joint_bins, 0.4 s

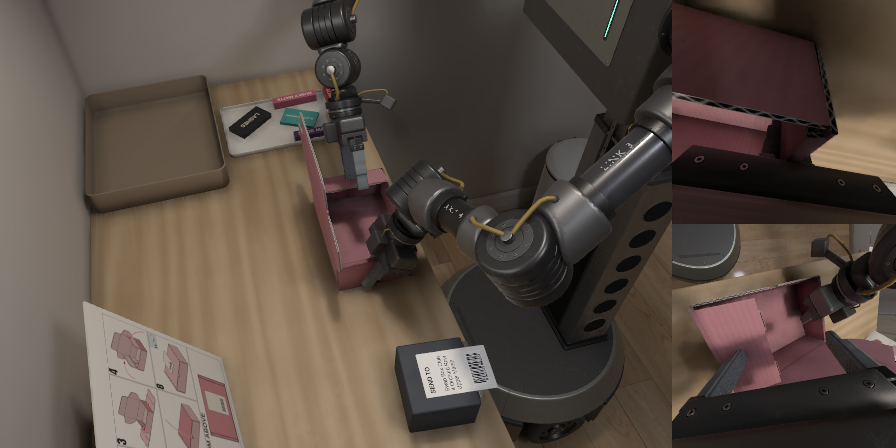R joints 70 26 -90 96 -51 -3 153, 500 -29 935, 0 57 -82, 1 82 57, 110. L joints 61 22 -98 96 -58 -56 151, 519 126 820, 48 0 -88, 0 100 0, 10. Torso joints 837. Camera 713 780 1770, -13 -64 -76, -97 24 -3

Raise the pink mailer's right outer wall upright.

131 103 116 108 109 113 137 255 128 128 128 128 127 128 129 21 128
